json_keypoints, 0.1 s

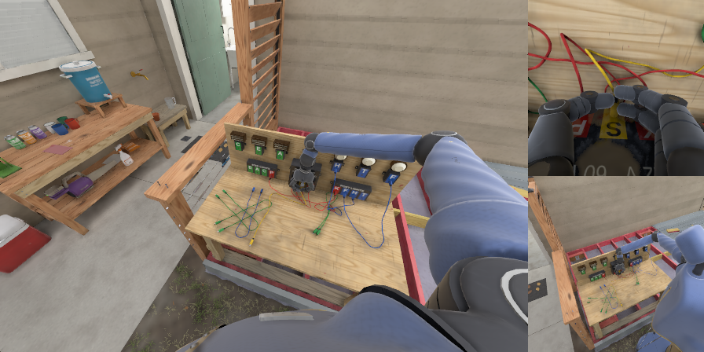R 766 -388 68, 5 -2 -100, 51 86 1, 1, tips 0 -14 159, 15 6 158, -15 12 160. Camera 137 -26 911, 68 -15 -72, -21 -98 0
{"arm": {"points": [759.1, -386.4, 187.9, 760.3, -397.3, 68.0, 770.9, -379.5, 68.3], "thumb": [0.0, -13.9, 158.7], "index": [15.2, 6.1, 158.3], "middle": [-15.2, 12.4, 160.2]}}

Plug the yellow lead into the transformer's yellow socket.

{"arm": {"points": [759.5, -386.8, 189.0, 759.2, -399.9, 69.0, 772.4, -377.8, 69.3], "thumb": [0.0, -19.0, 157.7], "index": [15.2, 17.6, 159.8], "middle": [-15.2, 17.4, 159.7]}}
